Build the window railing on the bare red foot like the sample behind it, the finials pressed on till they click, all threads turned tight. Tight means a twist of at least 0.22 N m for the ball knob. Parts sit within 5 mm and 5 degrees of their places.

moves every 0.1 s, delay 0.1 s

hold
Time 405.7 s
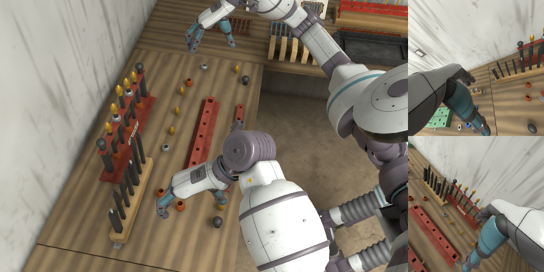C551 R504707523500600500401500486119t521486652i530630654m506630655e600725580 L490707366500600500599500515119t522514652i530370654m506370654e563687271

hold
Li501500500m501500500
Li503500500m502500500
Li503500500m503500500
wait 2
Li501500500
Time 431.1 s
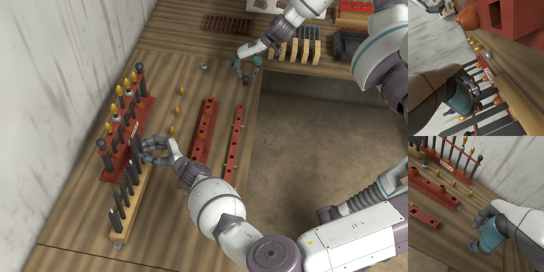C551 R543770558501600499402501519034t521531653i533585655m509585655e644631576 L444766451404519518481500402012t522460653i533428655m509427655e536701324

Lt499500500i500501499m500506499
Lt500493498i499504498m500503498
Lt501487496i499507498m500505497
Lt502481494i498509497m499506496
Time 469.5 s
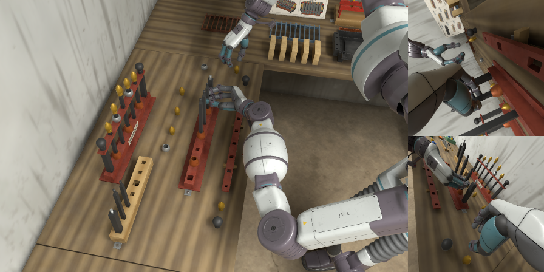C551 R531765573501600500414501449034t521531653i533585655m509585655e619623572 L503765515405521522477499403007t521458653i534430655m509430655e552748365

L501500500t501488496i498507498m500506497
Lt500496499i499502499m500502499
Lt500501500i500499500m500499500
hold
Li500499500m500499500
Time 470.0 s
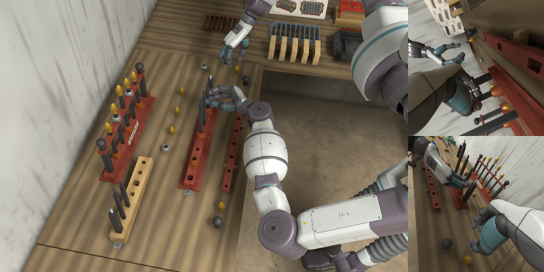C551 R531765573501600500414501449034t521531653i533585655m509585655e619623572 L503765516405521522477499403009t521459653i534430655m509430655e552748365

L502500499t500501500i500499500m500499500
L512500497t500503500i500497500m500497500e513515498
L522500494t500505500i500494500m500494500e519523495
L522500487e514517489
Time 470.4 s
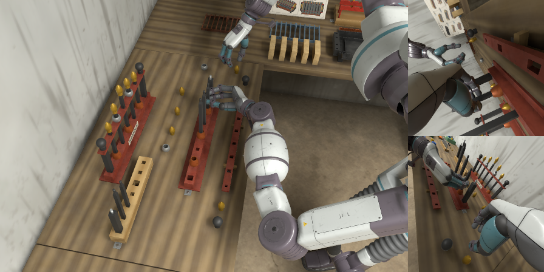C551 R531765573501600500414501449034t521531653i533585655m509585655e619623572 L506765515405521522477499403014t521461653i534427655m509427655e556753364

L515499479t500501500e506508480
L507499465t500498500m500499499e503503466
L501500451e503499453
L494498442e503495443
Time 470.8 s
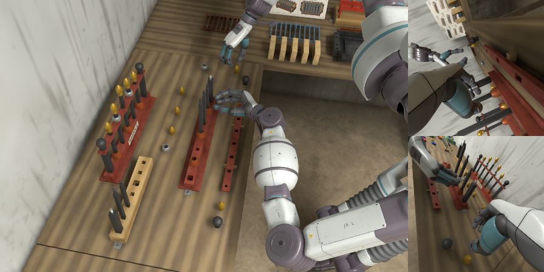C551 R531765573501600500414500449034t521531653i533585655m509585655e619623572 L512765503405521522477499403020t521463653i534422655m509423655e558754350

L488498438e504491440
L482499438500499500500e505488440
L476499440e506485443
L469499443500499501500e506483447
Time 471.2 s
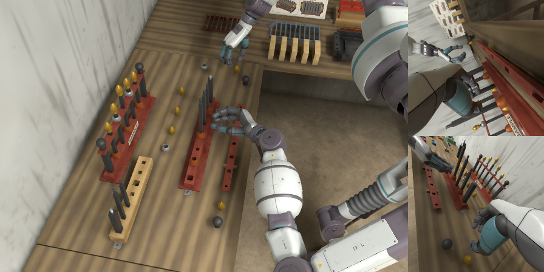C551 R531765573500600500414500449034t521531653i533585655m509585655e619623572 L507764478405521522478499403019t521462653i534422655m509422654e560749325

L465499446e506481452
L461499449e505479458
L458498451500499500500e505479462
L456498452e505479467
